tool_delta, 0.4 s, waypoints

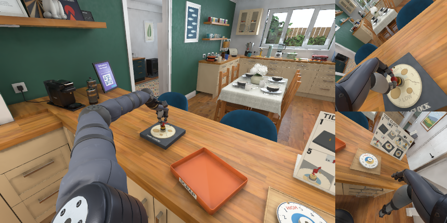R 302 305 20, 0 100 0, 87 0 49, 96, tips 15 -12 123, 21 106 124, 4 106 125, -13 107 122, -28 104 102. L -28 457 773, 0 100 0, -62 0 -79, 4, tips 15 -33 124, 17 -60 126, 7 -45 63, -10 -42 56, -22 -41 51. Camera 548, 0 45 89, 100 0 0

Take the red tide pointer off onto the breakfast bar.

R500500500 L501501502500500500502t500502500i500498500m500500500r500501500l500500500
